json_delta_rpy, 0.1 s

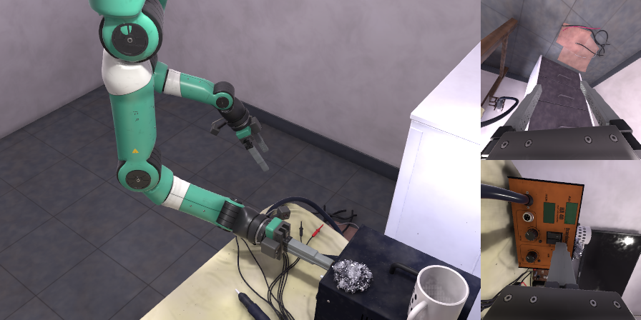R 354 -320 825, 83 -56 0, 0 0 100, 0. L 238 199 681, 48 0 -88, 0 100 0, 80. Base. Camera 201 -1024 1668, -2 77 -63, 100 2 -1

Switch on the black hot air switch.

{"right": {"position": {"x": 1.0, "y": -0.6, "z": 1.1}, "grip": 0.02}}
